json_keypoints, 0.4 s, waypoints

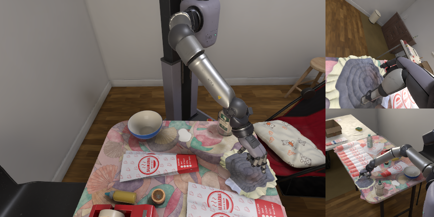R 617 -366 51, 1 0 -100, 99 -10 1, 57, tips 13 -9 104, 12 85 105, 5 37 62, -8 34 55. Camera 735 -798 621, -62 44 -65, 63 77 -8
{"arm": {"points": [615.3, -365.3, 170.6, 578.5, -361.6, 50.1, 655.3, -369.7, 51.2], "thumb": [12.5, -8.9, 103.7], "index": [12.3, 85.0, 105.1], "middle": [5.3, 36.7, 62.2], "ring": [-8.4, 34.0, 55.3]}}

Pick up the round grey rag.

{"arm": {"points": [615.4, -365.3, 170.7, 572.9, -361.0, 50.1, 661.1, -370.3, 51.3], "thumb": [12.6, -9.9, 103.7], "index": [16.6, 89.0, 104.1], "middle": [3.3, 63.5, 101.6], "ring": [-9.4, 46.7, 92.8]}}
